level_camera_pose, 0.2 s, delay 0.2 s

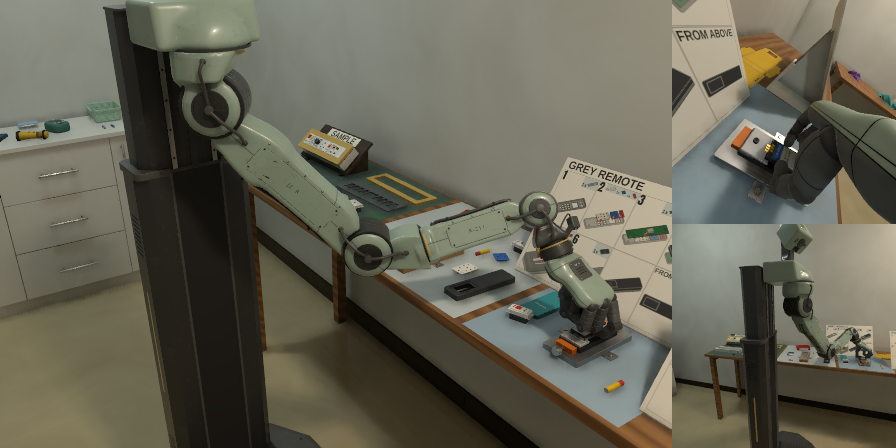R 480 702 1043, 7 100 4, 52 0 -86, 16, tips 22 32 130, 23 79 132, 8 54 76, -13 52 67. Base. Camera 737, -1 40 92, 100 3 0
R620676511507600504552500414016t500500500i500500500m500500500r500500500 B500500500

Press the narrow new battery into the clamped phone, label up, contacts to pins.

R620677511507600504552500414000t501517491i503483492
